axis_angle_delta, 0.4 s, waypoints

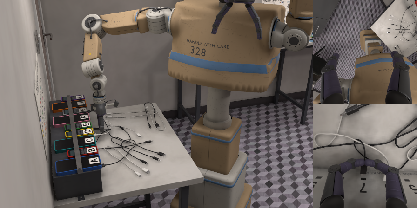R 226 -482 26, 2 -3 -100, 72 69 0, 0, tips 0 -8 131, 0 6 131. L 255 124 559, 0 0 -100, 0 -100 0, 126, tips 0 75 146, 0 -74 147. Base. Camera 1381 441 870, -79 -43 -44, -47 88 -2

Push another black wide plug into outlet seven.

right position: 0.7 -0.6 -0.1; rotation: 0.15 -0.68 0.72 0.1; thumb: 0.0 1.0 -0.7; index: 0.0 -1.3 -0.8
left position: 0.0 0.0 0.0
